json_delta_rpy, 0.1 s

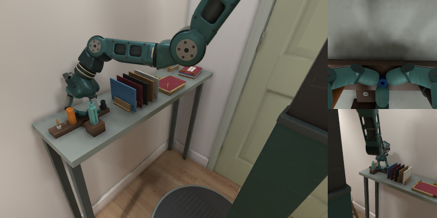R 444 274 14, 0 0 -100, -35 -94 0, 12, tips 0 -14 136, 13 7 136, -12 7 136. Base. Camera -99 470 412, 56 -61 -55, -70 -71 8

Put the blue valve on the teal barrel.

{"arm": {"grip": 0.03, "thumb": {"thumb_x": 0.0, "thumb_y": 2.0, "thumb_z": 0.0}, "index": {"index_x": -1.8, "index_y": -1.1, "index_z": 0.0}, "middle": {"middle_x": 1.1, "middle_y": -0.6, "middle_z": 0.0}}}
